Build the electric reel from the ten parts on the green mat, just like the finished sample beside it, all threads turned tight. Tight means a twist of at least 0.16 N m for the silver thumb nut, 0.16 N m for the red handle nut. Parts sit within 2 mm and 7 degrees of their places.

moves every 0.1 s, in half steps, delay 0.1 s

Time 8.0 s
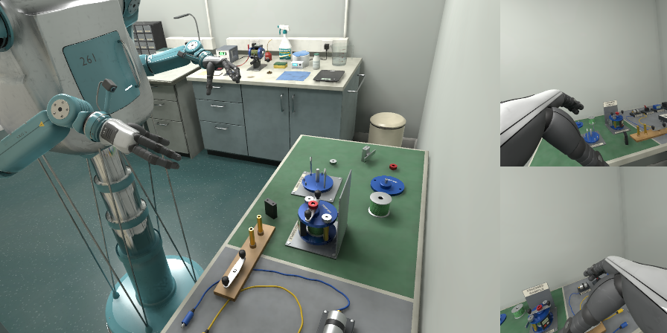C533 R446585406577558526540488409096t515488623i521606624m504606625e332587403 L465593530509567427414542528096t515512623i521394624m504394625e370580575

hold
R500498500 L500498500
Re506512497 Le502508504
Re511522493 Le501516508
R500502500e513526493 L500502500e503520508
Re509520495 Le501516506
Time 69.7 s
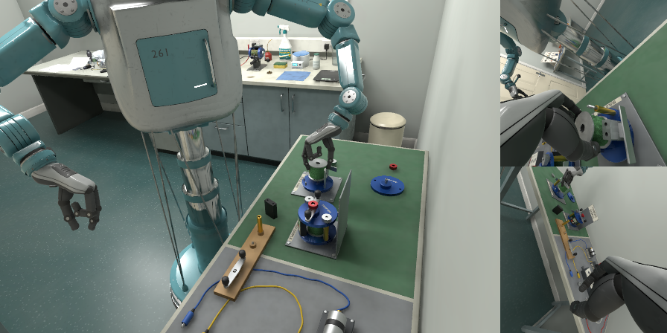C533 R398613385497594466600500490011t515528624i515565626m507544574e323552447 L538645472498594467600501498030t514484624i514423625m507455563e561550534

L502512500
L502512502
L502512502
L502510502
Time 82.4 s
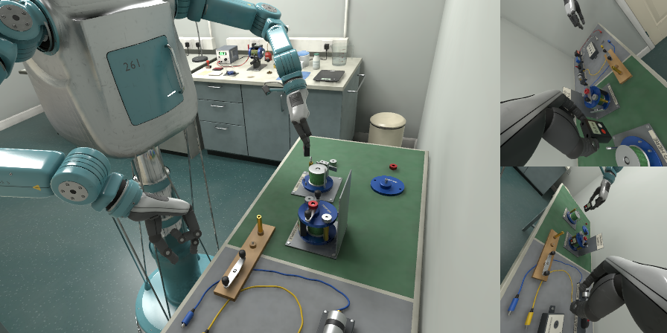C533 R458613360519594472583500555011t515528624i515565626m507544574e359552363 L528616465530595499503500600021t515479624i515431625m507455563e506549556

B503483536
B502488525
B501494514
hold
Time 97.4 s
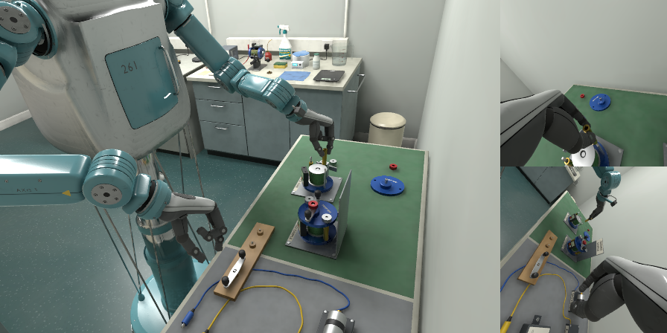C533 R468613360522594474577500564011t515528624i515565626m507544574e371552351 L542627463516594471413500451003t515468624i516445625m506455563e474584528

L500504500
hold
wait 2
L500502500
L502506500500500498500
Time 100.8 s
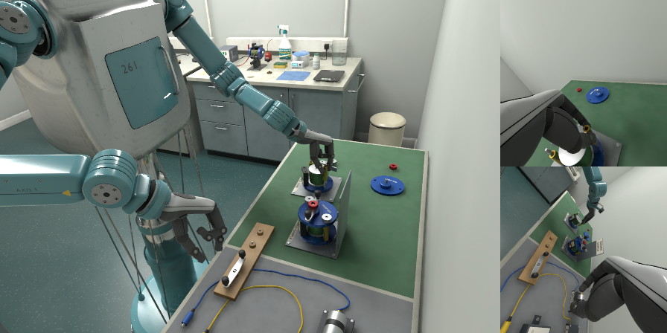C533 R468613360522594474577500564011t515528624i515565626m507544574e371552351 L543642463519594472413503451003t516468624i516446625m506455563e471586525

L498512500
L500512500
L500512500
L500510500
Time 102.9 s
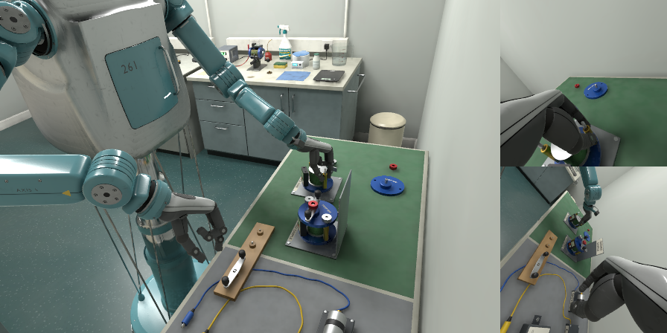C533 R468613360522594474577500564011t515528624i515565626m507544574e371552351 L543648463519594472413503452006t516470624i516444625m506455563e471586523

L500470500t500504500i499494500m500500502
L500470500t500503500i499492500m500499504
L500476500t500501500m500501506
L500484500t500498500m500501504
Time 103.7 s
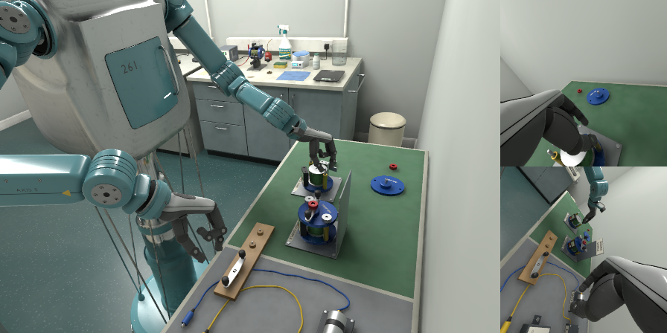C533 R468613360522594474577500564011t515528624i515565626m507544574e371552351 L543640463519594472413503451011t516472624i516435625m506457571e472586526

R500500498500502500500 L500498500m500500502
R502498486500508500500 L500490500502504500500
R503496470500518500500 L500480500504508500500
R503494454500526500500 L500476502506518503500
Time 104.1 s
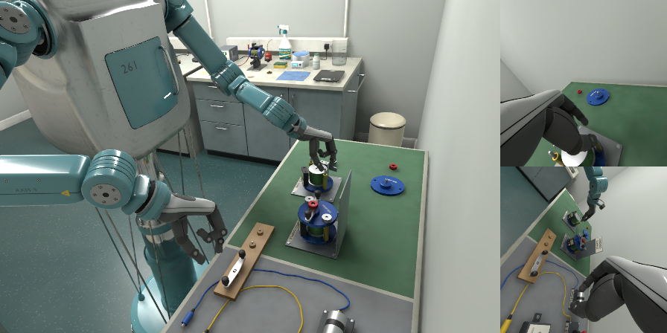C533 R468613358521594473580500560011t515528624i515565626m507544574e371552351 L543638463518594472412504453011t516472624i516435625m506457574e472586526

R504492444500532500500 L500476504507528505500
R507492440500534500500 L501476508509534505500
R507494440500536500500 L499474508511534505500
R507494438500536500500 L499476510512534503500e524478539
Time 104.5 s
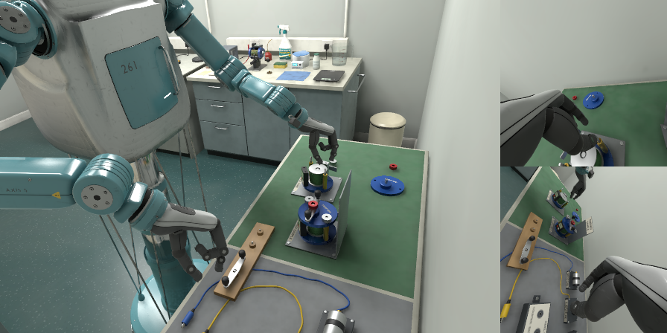C533 R469611346514594469592500540011t515528624i515565626m507544574e371552351 L542633464510596475404503472011t516472624i516435625m506457574e475584531

R505496438500536500500 L499478512512536503500
R505498440500534500500 L496480516512536503500
R504502444500532500500 L496478516510536501500
R505508456500526500500 L496480518510536501500
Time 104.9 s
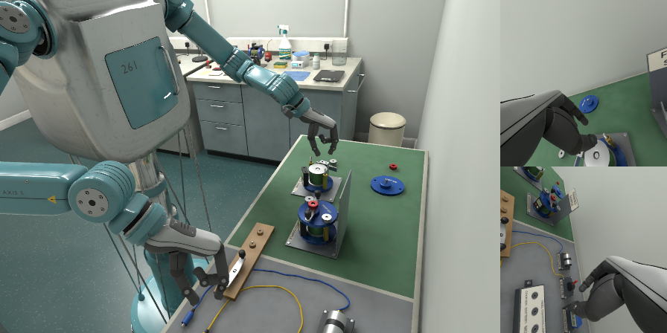C533 R470611333505594467599500515011t515528624i515565626m507544574e373553351 L541628467503598482400503498011t516472624i516435625m506457574e479579539

R503512470498520500500 L496482518512536499500
R502508486 L496482518512534499500
R500502496500504500500 L494482517510534499500
R500500500 L492484517510536499500
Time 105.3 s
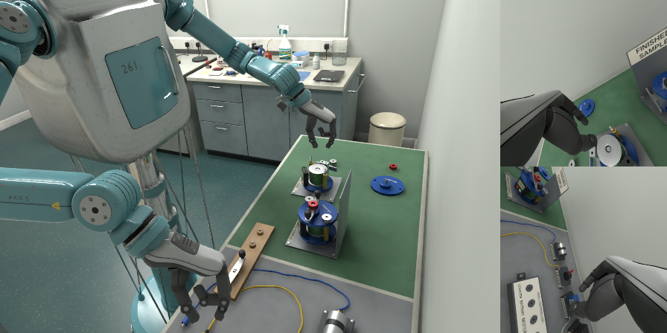C533 R470613328501594466600500503011t515528624i515565626m507544574e376555352 L540624471500600490403502524011t516472624i516435625m506457574e482575547

L494486519510536497500
L496484520511534495500
L494486519511534495500
L492486519511536495500
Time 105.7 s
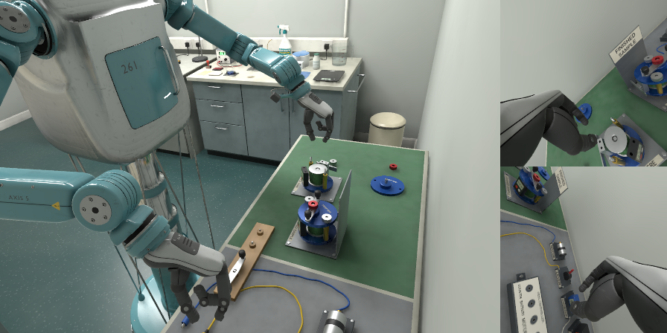C533 R470613328501594467600500503011t515528624i515565626m507544574e376555352 L539621476502600498413502549011t516472624i516435625m506457574e484569553

L492486521511536495500
L494486521509534493500
L494486521509534493500
L492486521509536493500
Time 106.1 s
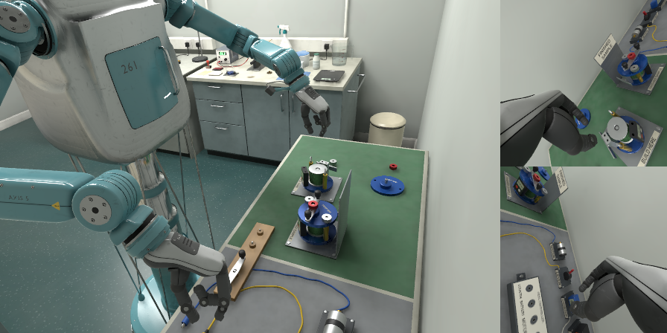C533 R470613328501594467600500503011t515528624i515565626m507544574e376555352 L538618481507600505428502570011t516472624i516435625m506457574e485564560

L492488521507536493500e505466529
L492488521507536491500
L491488523507534491500
L491488523505534491500
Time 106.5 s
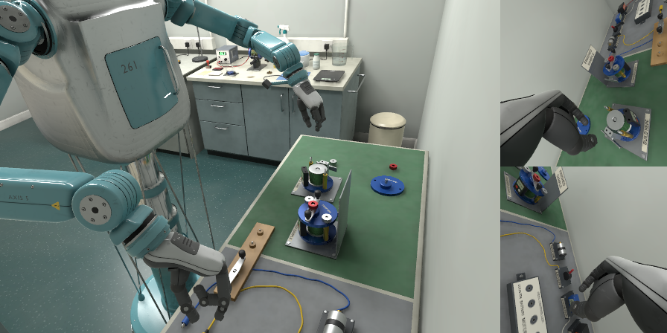C533 R470613328501594467600500503011t515528624i515565626m507544574e376555352 L536615485515598508449501586011t516472624i516435625m506457574e486558566

L491488523505536491500
L491490523505536491500
L491490523503534490500
L491492525503534488500
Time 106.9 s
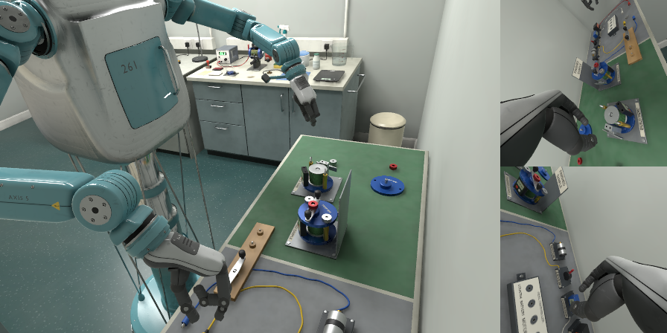C533 R470613328501594467600500503011t515528624i515565626m507544574e376555352 L535613490525597506473501596011t516472624i516435625m506457574e485552572

L491496525503536488500
L494502521501532490500
L496508516501526492500
L497508508
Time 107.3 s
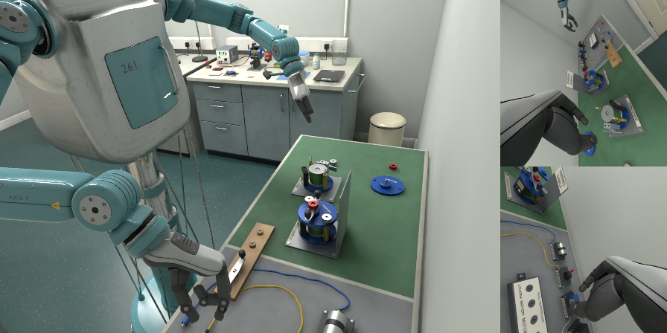C533 R470613328501594467600500503011t515528624i515565626m507544574e376555352 L533612495533594501497500600011t516472624i516435625m506457574e483547577

hold
L500500500500502500500
L500500500
hold
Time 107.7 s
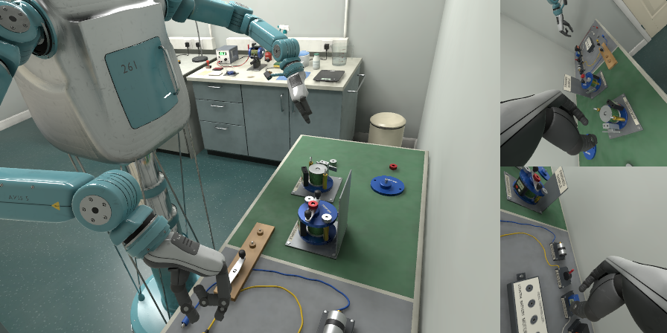C533 R470613328501594467600500503011t515528624i515565626m507544574e376555352 L533613495534594499501500600011t516472624i516435625m506457574e483547577

hold
B502503506
B505507516
B508511528
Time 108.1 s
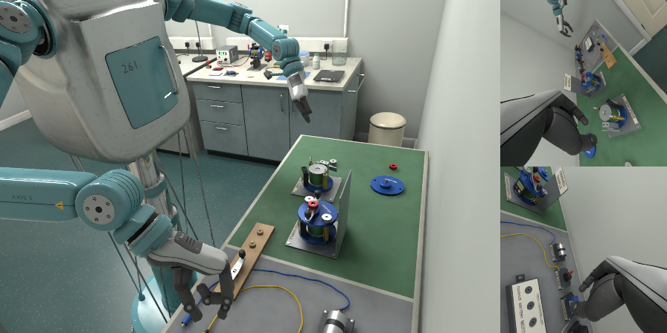C533 R473613329502594467600500504011t515528624i515565626m507544574e377555352 L533613497535594500500500600011t516472624i516435625m506457574e482547578

B510515538
B513519548
B516523556
B517526564
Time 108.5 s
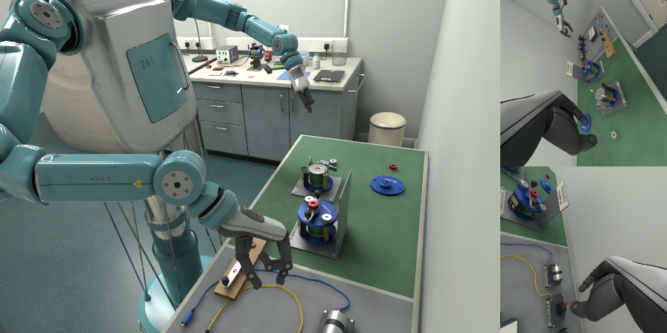C533 R499613344506594467599500517011t515528624i515565626m507544574e398555355 L537613519534594504487500599011t516472624i516435625m506457574e477547591

B518529570
B520530574
B520531576
B520531576
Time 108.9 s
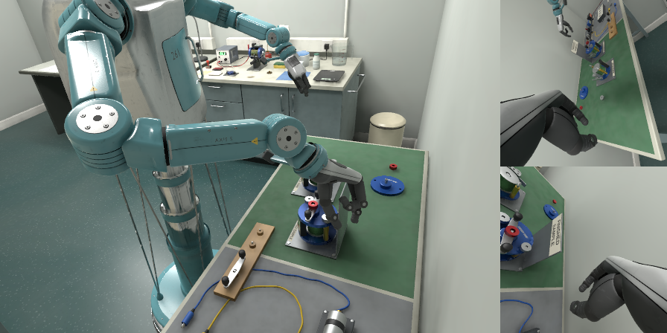C533 R538613378513594469593500538011t515528624i515565626m507544574e436555366 L538613557533594512466500594011t516472624i516435625m506457574e464547614

B520531575
B519530572
B518528568
B516525562
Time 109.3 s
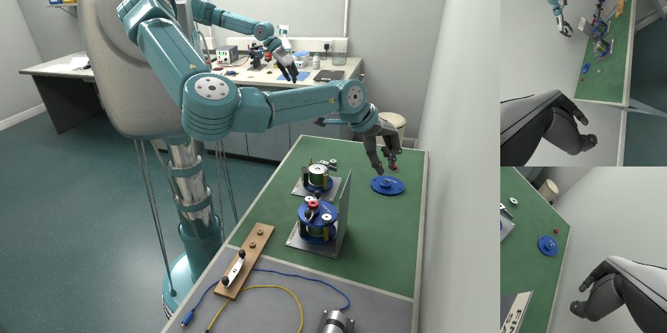C533 R571613422519594473582500558011t515528624i515565626m507544574e474555387 L530613596529594519446500584011t516472624i516435625m506457574e444547635

B514522555
B512518546
B510514535
B507509524
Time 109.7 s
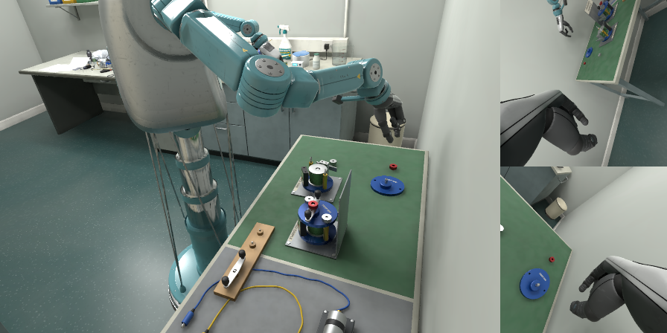C533 R587613457523594476571500570011t515528624i515565626m507544574e499555408 L518613622526594523433500574011t516472624i516435625m506457574e427547647

B504505513
hold
hold
hold
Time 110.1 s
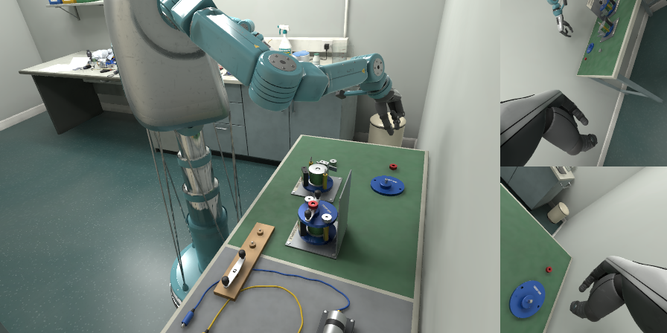C533 R589613464524594477569500573011t515528624i515565626m507544574e505555415 L515613627525594524431500572011t516472624i516435625m506457574e422547650

hold
hold
R500516500t500496500i500504500
R500534500t500490500i500510500
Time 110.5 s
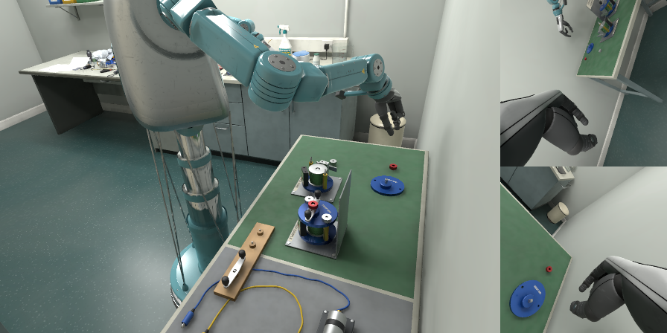C533 R589613464524594477569500573012t515528624i515566626m507544574e505555414 L516613627525594524431500572011t516472624i516435625m506457574e422547649

R498554500t500485500i500515500
R498566500t500483500i500517500
R498582502t500482500i500517500
R498590502t500483500i500516500
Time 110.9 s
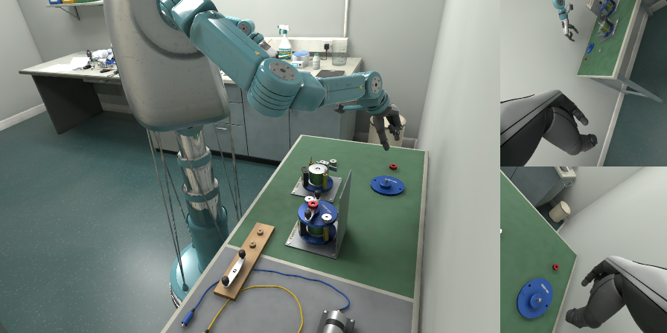C533 R589625464524594477569500573037t515511625i515583626m507544574e504559417 L516613627525594524431500572011t516472624i516435625m506457574e422547650

R498584502
R498570500
R500550500
R500532500
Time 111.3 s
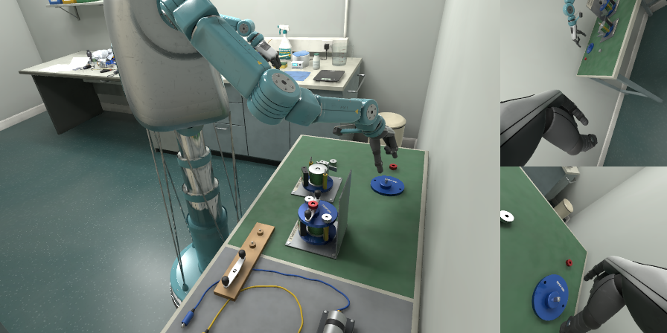C533 R589642464524594477569500573058t515497625i515597626m507544574e504567424 L516613627525594524431500572011t516472624i516435625m506457574e422547650

R500516500
R500506500
R500502500
hold
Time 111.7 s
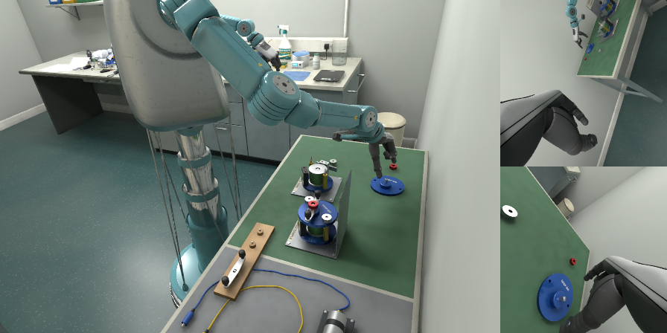C533 R589645464524594477569500573058t515497624i515597626m507544574e504569426 L516613627525594524431500572011t516472624i516435625m506457574e422547650

hold
R502512498t500502500i500499500
R502526496t500508500i500493500
R502542496498498500500t500511500i500490500
R503550494t500511500i500491500
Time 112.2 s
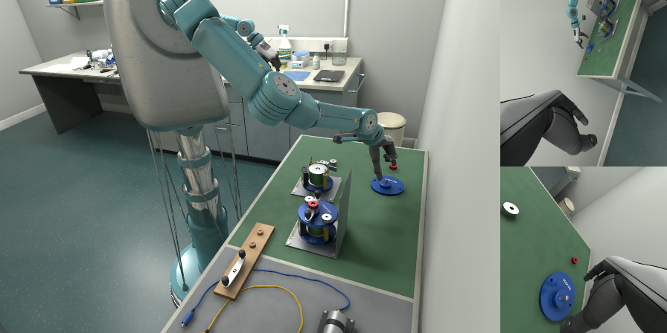C533 R589648464524594477569500573054t515500625i515594626m507544574e505570427 L516613627525594524431500572011t516472624i516435625m506457574e422547650

R504550496t500511500i500491500
R502540498t500510500i500491500
R500528500t500510500i500491500
R500518498t500509500i500489500
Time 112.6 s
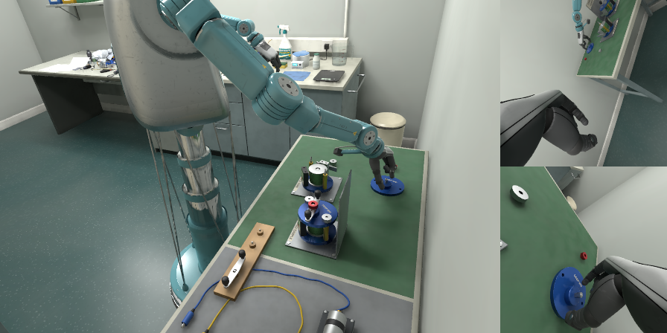C533 R590658463524594477568500573034t515513625i515581626m507544574e507572434 L516613627525594524431500572011t516472624i516435625m506457574e422547650

R502510500t500509500i500487500
R500506500t500509500i500492500
Rt500504499i500493499
Rt501503499i501493498
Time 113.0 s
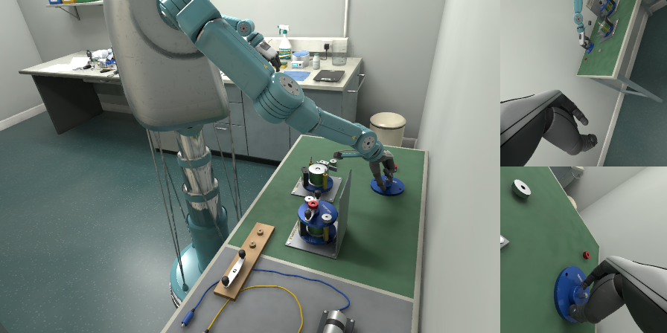C533 R590660463525594477568500573019t515523625i514570626m507544574e508573437 L515613627525594524431500572011t516472624i516435625m506457574e422547650

Rt501508498i502487497m500500498
Rt502516496i503482495m500500497
Rt502517496m500500497
Rt502518495i503483495m500500497
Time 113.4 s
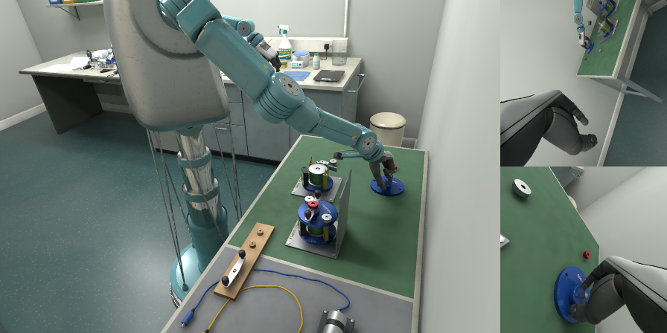C533 R590660463525594477568500573017t514523624i515567625m507544572e508573437 L515613627525594524431500572011t516472624i516435625m506457574e422547650

Rt502518496m500500497
Rm500500497
R498502500t502517496m500500497
R496488500500502502500
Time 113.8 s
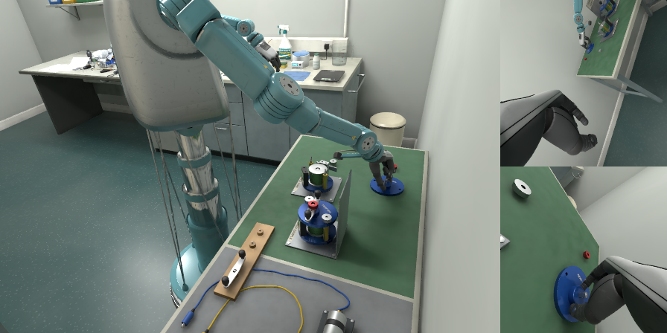C533 R590660463525594477568500573016t515524624i515567625m507544568e507573437 L515613627525594524431500572011t516472624i516435625m506457574e422547650

R494468499500504502500m500500497
R484442502500508500500t501512497i502488497m500500497
R467426506500514500500t501507498i501492498m500500497
R445422508500518500500t501509498i501490498m500501498
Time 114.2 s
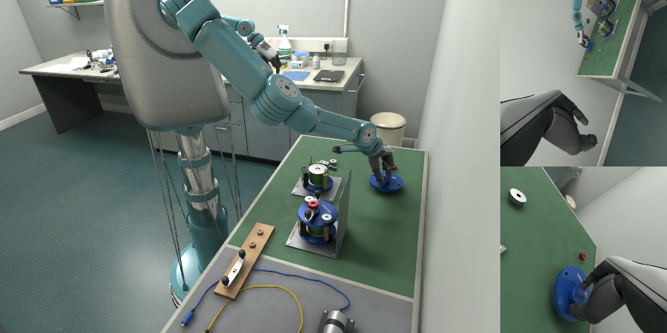C533 R588654463523594476570501571017t515524624i515567625m507544565e504572430 L516613627525594524431500572011t516472624i516435625m506457574e422547650

R426426512500518500500t501512498i501488497
R412436516500518498500t501514497i502487496
R403446517500520498500t501515497i502485496
R397456517500520500500t501517496i502483495
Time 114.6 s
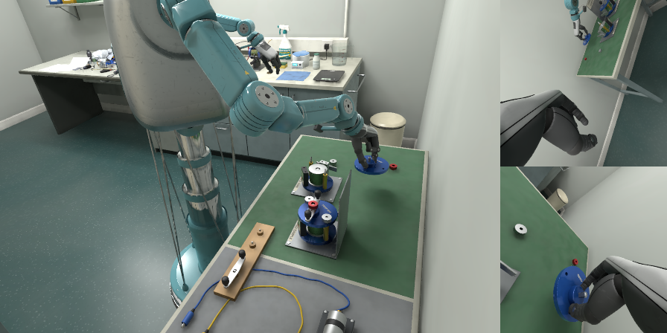C533 R573638465521594473579500561017t516523624i515567625m507545563e493571417 L516613627525594524431500572011t516472624i516435625m506457574e422547650

R395462518500520500500t501518496
R393470520500518502500i503483495
R395478518500518502500
R406494515500516502500e458512495
